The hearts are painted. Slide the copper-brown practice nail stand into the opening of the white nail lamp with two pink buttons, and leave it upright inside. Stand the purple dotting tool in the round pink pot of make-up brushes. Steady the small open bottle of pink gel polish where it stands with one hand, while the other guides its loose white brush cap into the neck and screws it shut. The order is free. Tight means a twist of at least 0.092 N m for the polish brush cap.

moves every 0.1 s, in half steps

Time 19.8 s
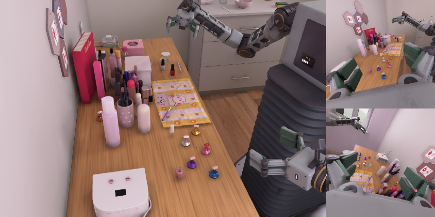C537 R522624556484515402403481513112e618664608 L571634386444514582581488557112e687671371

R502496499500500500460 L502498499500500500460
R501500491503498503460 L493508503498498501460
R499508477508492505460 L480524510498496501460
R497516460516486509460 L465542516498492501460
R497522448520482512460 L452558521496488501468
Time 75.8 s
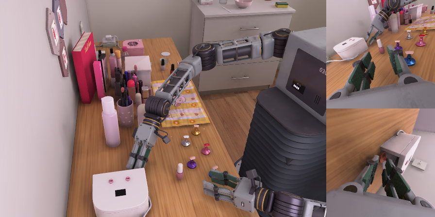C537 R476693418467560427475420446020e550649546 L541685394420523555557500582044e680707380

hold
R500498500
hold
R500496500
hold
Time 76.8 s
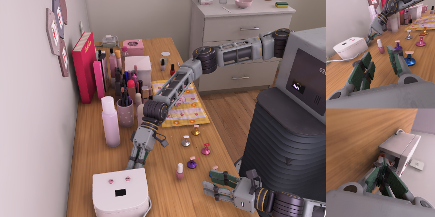C537 R475695415467555424478417449000e550651543 L541685394420523555557500582044e680707380

R497504486491498504500
R498500488491498504500
R498498490491498504500
R498498490491498504500
R496498491491500504500
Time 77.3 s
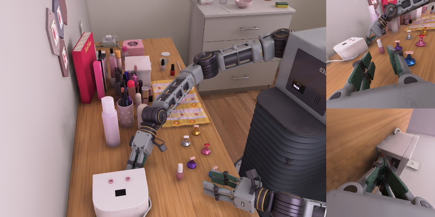C537 R473696411467548419482412456000e552656540 L541685394420523555557500582044e680707380

R498496490491500504500
R498498490491498505500
R498496490491498505500
R496496491493498503500
R496496491493498503500
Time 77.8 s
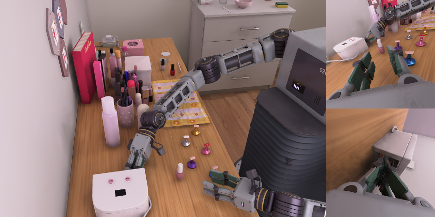C537 R472696408467540415486408462000e553661537 L541685394420523555557500582044e680707380

R498496488493498503500
R498498488493498503500
R498496488493496503500
R498498490494498502500
R499496496496500501500
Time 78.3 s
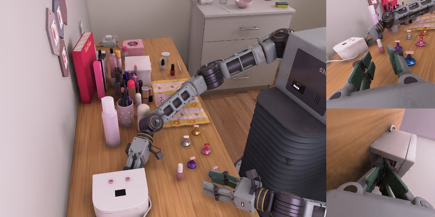C537 R471696404468535412488406467000e556666531 L541685394420523555557500582044e680707380

hold
hold
hold
R510492520504502499500
R516486537509504496500
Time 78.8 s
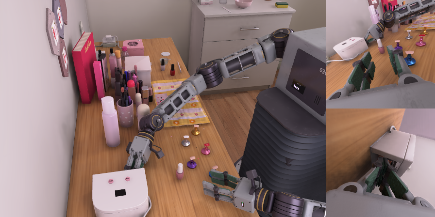C537 R472696407467536413487407466000e555665533 L541685394420523555557500582044e680707380

R518482547511508496500
R520482546513508495500
R519482544515510494500
R518482540516512492500e490464536
R516482535514510492500e498484527
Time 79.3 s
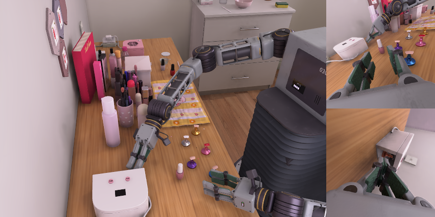C537 R476692418462549422479413456000e550653549 L541685394420523555557500582044e680707380

R512486525510508494500e497488514
R508488514507506495500
R505494507
R501496504500500500500
hold
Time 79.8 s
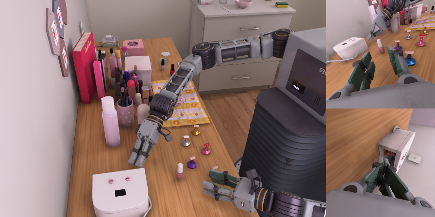C537 R477690421460553425475415453000e550651552 L541685394420523555557500582044e680707380

R503496501500500500540
R507486508500500500540
R515468516500500500540
R524444529500500500540
R532428539500500500532
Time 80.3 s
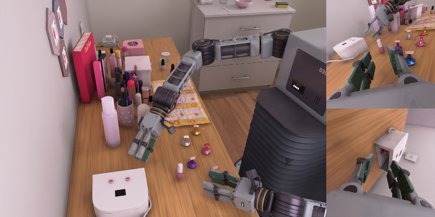C537 R481682426460553425475415453056e550648557 L541685394420523555557500582044e680707380

R534424543
R530426540
R525440531
R519456522
R511476513
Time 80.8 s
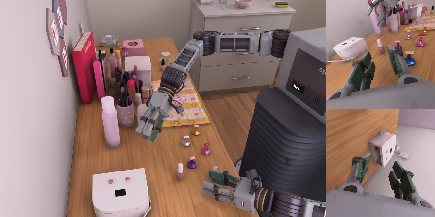C537 R487667434460553425475415453060e551642569 L541685394420523555557500582044e680707380

R506488504
hold
hold
hold
hold
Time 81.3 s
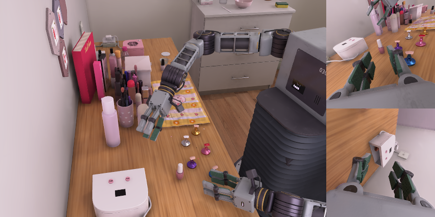C537 R487667434460553425475415453060e551642569 L541685394420523555557500582044e680707380

hold
hold
hold
hold
hold
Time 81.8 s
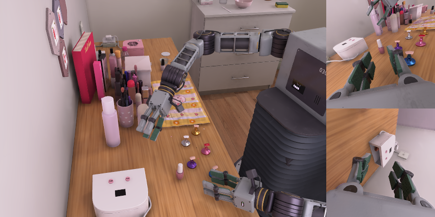C537 R487667434460553425475415453060e551642569 L541685394420523555557500582044e680707380

hold
hold
hold
hold
hold
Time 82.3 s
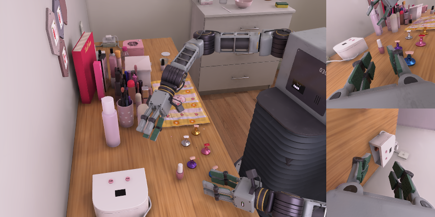C537 R487667434460553425475415453060e551642569 L541685394420523555557500582044e680707380

done
